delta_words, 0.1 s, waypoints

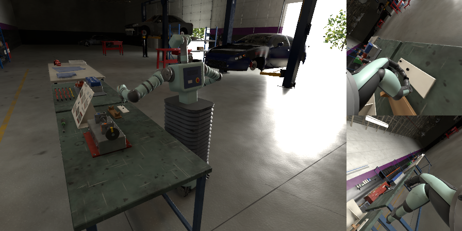R 56 517 2125, -85 5 -52, -53 -9 84, 81, tips 13 -10 103, 18 89 104, 3 90 105. L -444 600 1659, -3 100 -1, 30 0 -96, 1, tips 15 -28 90, 16 -47 92, 5 -38 53. Base. Camera 666, 1 38 92, 100 -2 0

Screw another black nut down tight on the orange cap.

R right 0 tipaway 0 L left 28 up 86 near 56 tipnear 3 ccw 5 tipleft 7 close 1t500495499i501505498m500500500 B500500500
